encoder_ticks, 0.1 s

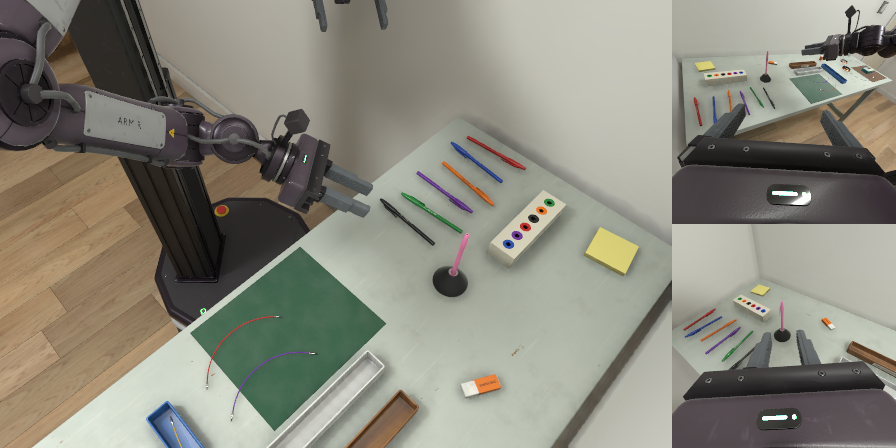R joints -43 75 -36 123 61 -22 -134, 357 -363 1015, 89 -15 -43, -13 -99 9, 35. L joints 7 63 -49 120 -24 13 -140, 348 38 1056, 18 -91 -37, -96 -24 11, 110. Torso joints 912. Camera 324 -845 1610, -1 59 -81, 100 1 0
1563,2902,1636,3445,2745,1797,524,35,2133,2767,1495,3411,1773,2198,453,110,912

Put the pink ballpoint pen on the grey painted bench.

1652,2901,1688,3449,2563,1641,633,30,2132,2767,1495,3412,1773,2198,453,110,912
